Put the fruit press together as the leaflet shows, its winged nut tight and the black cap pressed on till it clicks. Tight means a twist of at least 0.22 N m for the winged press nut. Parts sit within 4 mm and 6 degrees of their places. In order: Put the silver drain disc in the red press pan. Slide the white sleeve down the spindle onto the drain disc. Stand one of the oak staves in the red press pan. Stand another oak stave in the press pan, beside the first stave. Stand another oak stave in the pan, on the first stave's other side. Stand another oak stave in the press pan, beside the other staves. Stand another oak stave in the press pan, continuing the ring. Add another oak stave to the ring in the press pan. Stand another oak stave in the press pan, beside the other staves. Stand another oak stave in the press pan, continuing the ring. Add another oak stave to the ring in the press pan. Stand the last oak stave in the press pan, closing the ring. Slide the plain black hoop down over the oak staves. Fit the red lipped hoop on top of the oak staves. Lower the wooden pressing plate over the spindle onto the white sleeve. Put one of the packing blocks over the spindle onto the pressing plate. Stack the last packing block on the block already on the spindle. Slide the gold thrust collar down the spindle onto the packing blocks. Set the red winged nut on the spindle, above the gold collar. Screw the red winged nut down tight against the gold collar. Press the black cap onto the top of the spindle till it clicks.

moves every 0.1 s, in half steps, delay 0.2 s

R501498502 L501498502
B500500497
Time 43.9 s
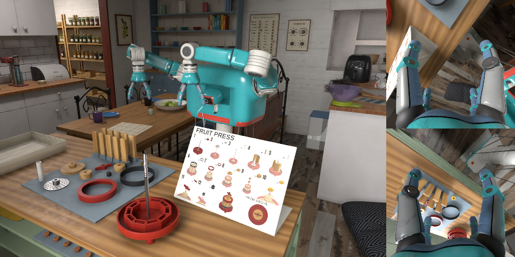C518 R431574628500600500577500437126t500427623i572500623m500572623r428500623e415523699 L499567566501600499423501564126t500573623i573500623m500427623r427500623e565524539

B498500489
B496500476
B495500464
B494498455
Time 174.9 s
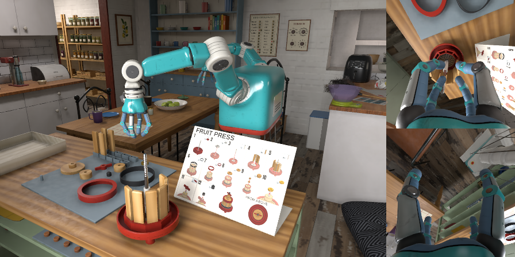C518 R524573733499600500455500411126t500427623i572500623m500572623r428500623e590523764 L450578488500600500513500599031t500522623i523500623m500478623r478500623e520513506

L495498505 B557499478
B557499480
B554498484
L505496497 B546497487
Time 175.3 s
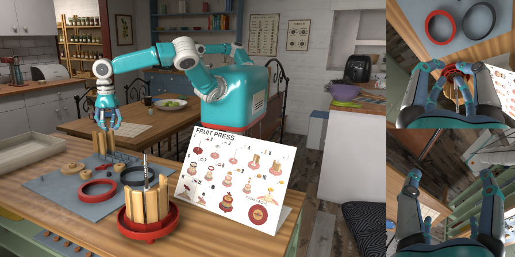C518 R510574746500600500451500413126t500427623i572500623m500572623r428500623e578523773 L424578505501600499518501598031t500522623i523500623m500478623r478500623e494513519

B534497492
B519497502
hold
hold
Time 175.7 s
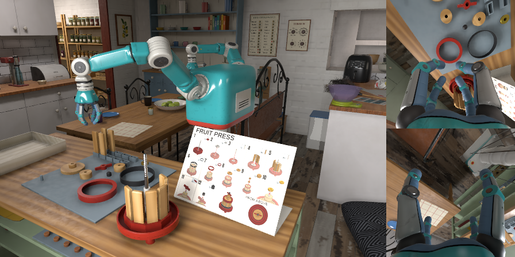C518 R498574759500600499446500416126t500427623i572500623m500572623r428500623e569523781 L398578524501600499524501597031t500522623i523500623m500478623r478500623e470513533

hold
hold
hold
hold
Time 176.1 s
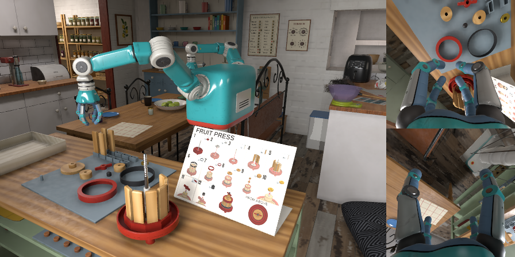C518 R498573758500600500447500415126t500427623i572500623m500572623r428500623e566523783 L400578522500600499522500597031t500522623i523500623m500478623r478500623e470513533

hold
hold
hold
L494508529500496500500 B500500500
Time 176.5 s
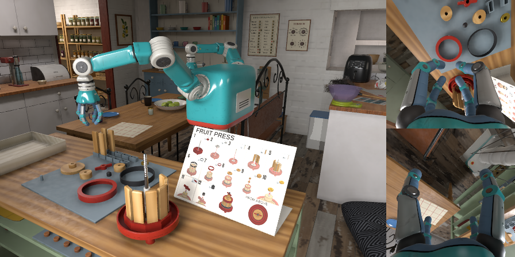C518 R497574758500600500447500415126t500427623i572500623m500572623r428500623e566523783 L401578521500600499522500598031t500522623i523500623m500478623r478500623e471513533

L489520561500490500500
L484530585500486500500
L481534596502484501500
L479536602502482501500
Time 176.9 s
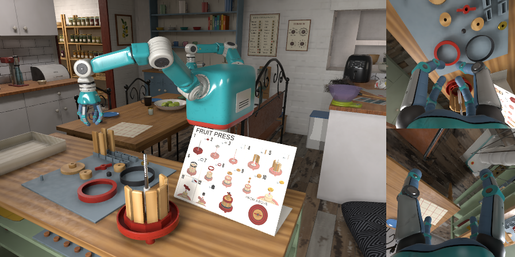C518 R497574758500600500447500415126t500427623i572500623m500572623r428500623e566523783 L399581530501600499517501598031t500522623i523500623m500478623r478500623e470513533

L479536602502482501500
L479536602502482501500
L479534602502484501500
L481536603500482500500
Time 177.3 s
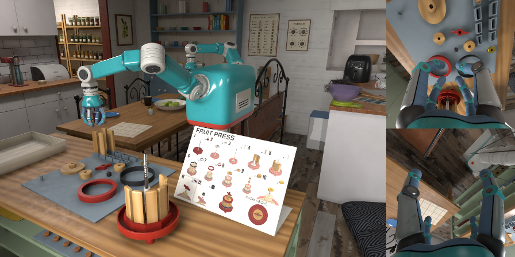C518 R497574758500600500447500415126t500427623i572500623m500572623r428500623e566523783 L394589552501600500505500600031t500522623i523500623m500478623r478500623e463518533

L480536600500482500500
L480536600501482502500
L479536604501482502500
L479536602500482500500
